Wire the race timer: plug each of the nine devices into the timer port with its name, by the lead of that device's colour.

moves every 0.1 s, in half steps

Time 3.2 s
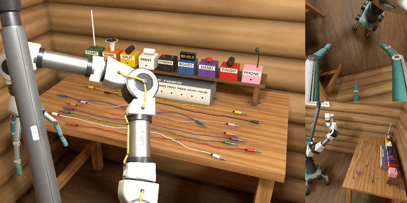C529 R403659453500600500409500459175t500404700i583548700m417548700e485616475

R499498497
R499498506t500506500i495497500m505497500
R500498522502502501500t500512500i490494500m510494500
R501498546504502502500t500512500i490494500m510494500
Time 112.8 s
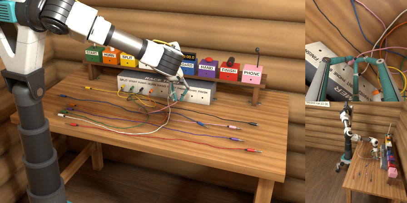C529 R525708628512597520402509515006t500483698i502502695m492503698e505613525

hold
hold
hold
hold
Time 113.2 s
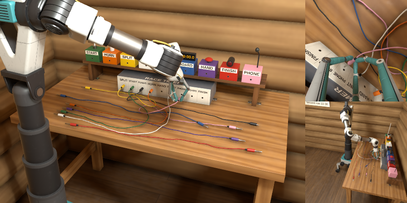C529 R525708629512597521402509515006t500483698i502502695m492502698e505614525

hold
hold
R496496500505494498500
R494496499509486496500t501521492i494484494m506488496
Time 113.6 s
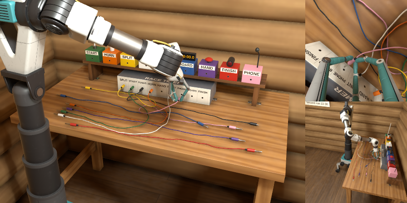C529 R525708629512597521401509515006t500483698i502502695m492502698e505614525

R496496500509484496500
R498496504
R501498507
R501498512
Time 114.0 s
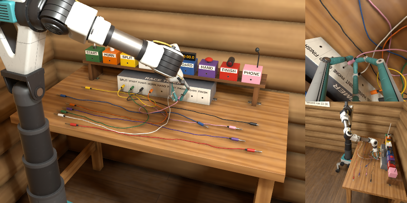C529 R525708630512596526401510508006t500483698i502502695m492502698e505613523

R501498512
R501496512
R502496510
hold
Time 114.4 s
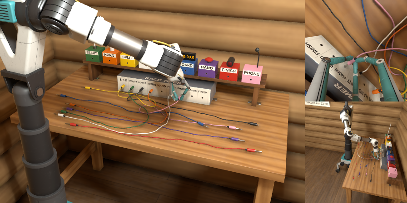C529 R525708632512596526401510508007t500483698i502502695m492502698e505614525

hold
hold
hold
hold
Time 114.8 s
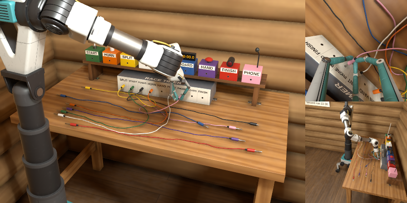C529 R526708632512596526401510508007t500483698i502502695m492502698e505614525

R500498504t501531487i489481492m512485493
R502496510t501543478i475474481m528476483
R501496516t501546476i472471478m531474480
R500494518t501544477i472470477
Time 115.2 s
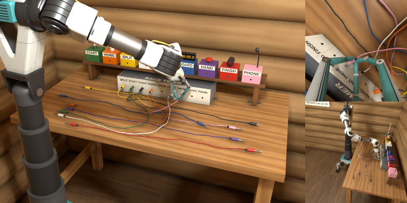C529 R526708633512596525401510508005t500486697i501504695m493504697e505614527

R500494522t501539481i472469477
R499492527503500499500
R500494530
R499492529
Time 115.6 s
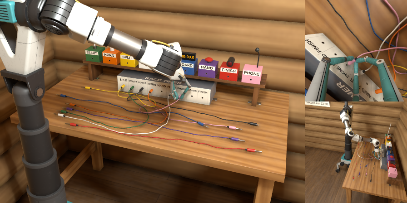C529 R526708635512596525401510509005t500485697i502503695m494503697e504615529

R501492532t500538483i465477476m542476471
R503492538
R501492541505498498500
R498492542
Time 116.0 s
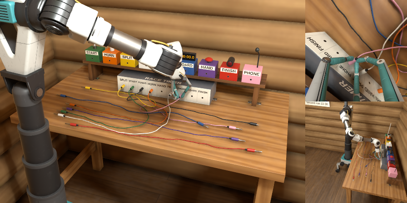C529 R528708638513596525401511509005t500486697i503505695m495505697e503615532

R494494533
hold
hold
R492494516507496499500
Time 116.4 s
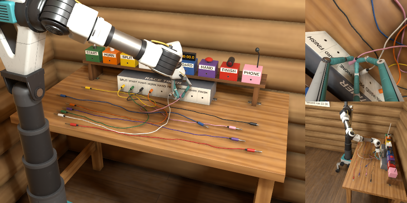C529 R528708638513596525401511510005t500486697i503505695m496505697e503615533

R493496505512492499500
R492498494518488496500
R491500486521486495500t500528488i472481483m532480480
R492500489516488495500t500510497i491493496m512493495
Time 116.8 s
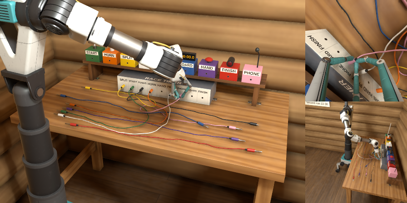C529 R528708637514593535401513505005t500485697i501504694m494504697e504615526

Rt500499500i502500501m501501500
Ri503501501m501501500
Rt500500499i503501500m501502499
Rt500500499i503501500m500501499
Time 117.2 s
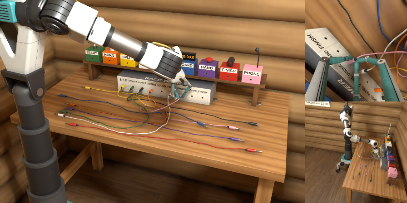C529 R527708637513592537401513503011t500482697i504506695m493506697e504615523

Rt500498499i504502500m498502499
Rt500498500
hold
Rt500499501i503501501m497501501
Rt500499502i508503503m492503502
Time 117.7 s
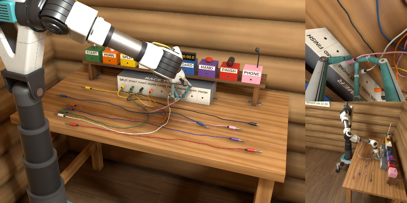C529 R527708637513592537401513503017t500479697i508508695m490508697e504615523

Rt500499502i509503503m491503502
Ri508503502
Rm497501501
Rt500499500i503501501
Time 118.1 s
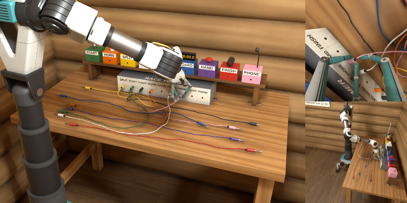C529 R527708637513592537401513503030t500478699i518511698m481511699e504615522

Rm499501500
R496494495t500496500i504502501m497502500
R493484487m496502500
R484472478500498500500i503501500
R468458470498494499500
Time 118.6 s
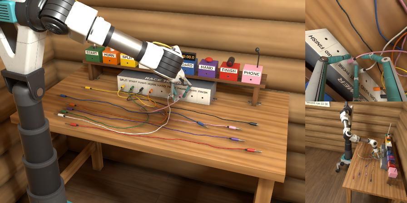C529 R527706635513592537401513503039t500474699i522513700m478513699e505614520

R444452468498486499500i501500500
R416456479496480498500e512472473
R391468492496474498500
R375480509496470498500
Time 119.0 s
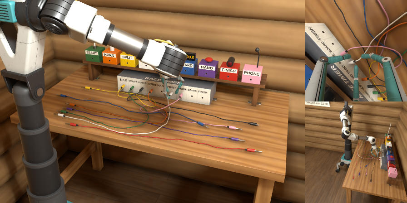C529 R514699631510592537401514492040t500474699i523513699m477513699e507609516

R371490518494466499500
R370494524494466499500
R369494526494466499500
R367496525496468498500
